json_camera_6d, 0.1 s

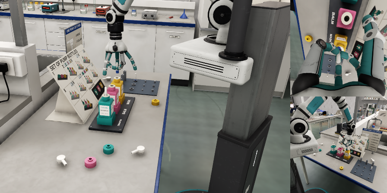R -139 -134 1336, 1 96 29, -63 -22 75, 4, tips 0 -10 132, 89 -29 145, 6 8 132, -6 9 132, -89 -29 145. Base. Camera 633, 4 -91 -42
{"arm": {"position": [-0.139, -0.134, 1.336], "rotation": [-0.776, 0.192, -0.600, -0.630, -0.219, 0.745], "gripper": 0.004, "thumb": [0.000, -0.010, 0.132], "index": [0.089, -0.029, 0.145], "middle": [0.006, 0.008, 0.132], "ring": [-0.006, 0.009, 0.132], "little": [-0.089, -0.029, 0.145]}, "base": [0.000, 0.000, 0.000]}

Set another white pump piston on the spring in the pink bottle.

{"arm": {"position": [-0.152, -0.115, 1.293], "rotation": [-0.832, 0.148, -0.535, -0.555, -0.215, 0.804], "gripper": 0.001, "thumb": [0.000, 0.009, 0.114], "index": [0.089, -0.029, 0.145], "middle": [-0.006, -0.006, 0.115], "ring": [0.005, -0.006, 0.115], "little": [-0.090, -0.029, 0.145]}, "base": [0.000, 0.000, 0.000]}
